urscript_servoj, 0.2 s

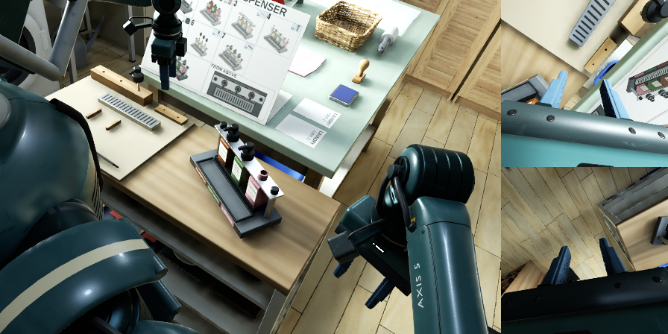R joints 102 76 -80 118 -77 108 -135, 359 -340 1075, 0 0 -100, 1 100 0, 46. L joints 101 56 -105 86 97 -82 -21, 516 345 960, 4 -3 -100, 76 65 1, 52. Torso joints 389. Base. Camera 5 -396 1536, 57 46 -69, 73 -66 16
servoj([1.7829, 1.3241, -1.3947, 2.0551, -1.3353, 1.8813, -2.3597]) # right
rq_move(149) # right
servoj([1.7542, 0.9860, -1.8244, 1.5016, 1.6880, -1.4280, -0.3645]) # left
rq_move(135) # left
set_torso([0.389])
set_base([0.000, 0.000, 0.0000])

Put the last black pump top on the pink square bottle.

servoj([1.7833, 1.3229, -1.3945, 2.0540, -1.3351, 1.8823, -2.3595]) # right
servoj([1.7690, 1.0438, -1.8578, 1.4631, 1.6770, -1.4170, -0.0775]) # left
set_base([0.000, 0.000, 0.0001])
